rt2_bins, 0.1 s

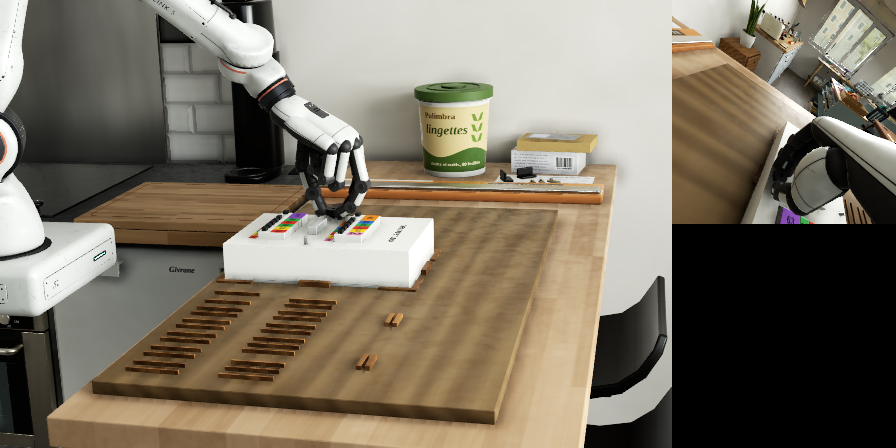R 576 197 100, -1 1 -100, 100 -9 -1, 17, tips 20 48 176, 34 87 178, 8 86 177, -14 60 79, -31 60 72. Base. Camera 1034 -1577 544, -24 94 -25, 97 24 -4

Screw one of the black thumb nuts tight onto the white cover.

0 128 128 128 127 127 98 251 128 128 128 128 128 128 128 128 128 128 128 128 128 128 128 128 128 128
